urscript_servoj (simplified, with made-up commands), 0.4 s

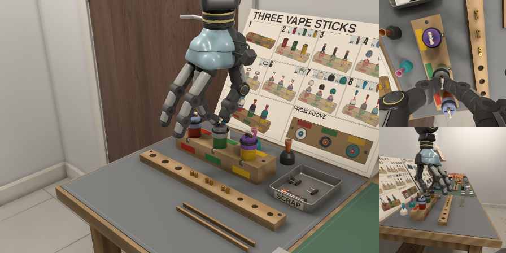R joints 19 47 51 107 -48 50 -115, 668 208 111, 0 1 -100, -99 15 0, 1, tips 0 -14 176, 30 106 170, 0 10 178, -30 106 170. Torso joints 499. Camera 145 -393 448, 54 73 -42, 79 -61 -3
servoj([0.3246, 0.8212, 0.8982, 1.8621, -0.8299, 0.8783, -2.0039])
rq_move(254)
set_thumb([0.000, -0.014, 0.176])
set_index([0.030, 0.106, 0.170])
set_middle([0.000, 0.010, 0.178])
set_ring([-0.030, 0.106, 0.170])
set_torso([0.499])

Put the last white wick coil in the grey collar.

servoj([0.3226, 0.8268, 0.8958, 1.8616, -0.8373, 0.8752, -2.0001])
set_thumb([0.000, -0.012, 0.175])
set_index([0.030, 0.106, 0.171])
set_middle([0.000, 0.007, 0.177])
set_ring([-0.030, 0.105, 0.171])
